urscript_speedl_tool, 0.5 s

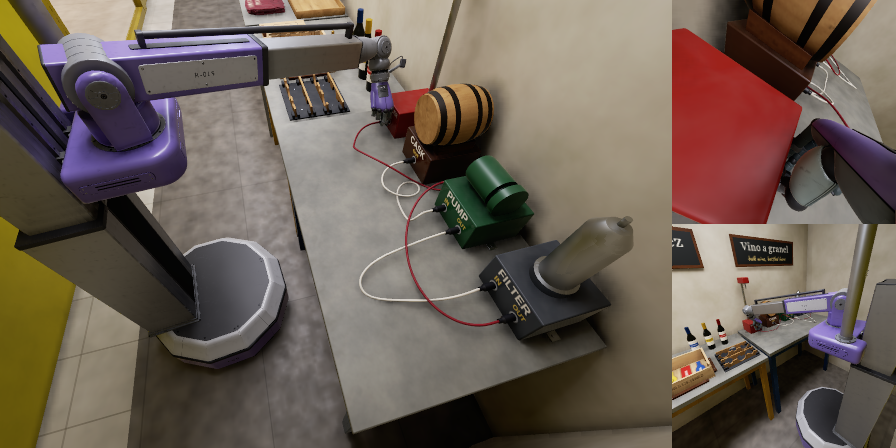R 183 659 962, 4 98 18, 17 17 -97, 9, tips 14 36 121, 23 61 122, 6 59 124, -8 29 64, -17 31 57. Base. Camera 1522, 1 80 59, 100 -1 0

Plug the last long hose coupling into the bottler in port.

speedl(in_tool([0.004, 0.000, 0.001, 0.00, 0.00, 0.00]), a=5)
rq_move(219)
set_thumb([-0.014, -0.072, 0.042])
set_index([0.004, 0.044, 0.015])
set_middle([0.003, 0.046, 0.024])
set_ring([0.000, 0.001, 0.004])
set_little([-0.002, 0.000, -0.002])
set_base([-0.001, 0.000, -0.001])
